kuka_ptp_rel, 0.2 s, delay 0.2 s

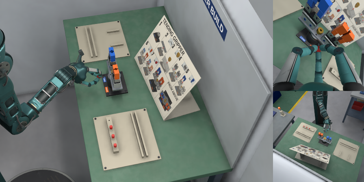R joints -12 -7 108 26 -50 82, 518 78 121, 76 -19 -63, -16 -98 11, 7, tips 0 -11 151, 11 6 151, -11 6 151. Torso joints 820. Base. Camera -92 -925 1548, 39 46 -80, 78 -63 2

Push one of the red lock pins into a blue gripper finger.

PTP_REL {A1 -7.86, A2 4.59, A3 -11.14, A4 -24.59, A5 5.14, A6 13.70}
GRIP(11.4)
